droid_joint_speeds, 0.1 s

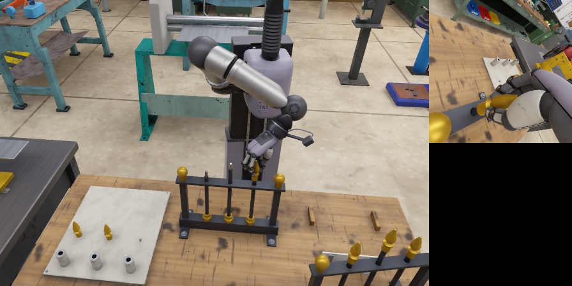R joints 137 22 52 106 100 95 -45, 467 -104 247, 3 -5 -100, 36 -93 6, 8, tips 13 34 104, 19 55 105, 2 53 102, -8 34 56. Torso joints 829. Base. Camera 1177 -276 906, -79 6 -61, 7 100 0

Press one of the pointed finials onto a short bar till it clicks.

[0.16, 0.03, 0.09, -0.05, 0.12, 0.14, -0.14, 1.00, 0.000, 0.000, 0.000, 0.000, 0.000, 0.000, 0.000, 0.000, 0.000, 0.000, 0.000, 0.000, -0.001, 0.000, 0.000, 0.00]
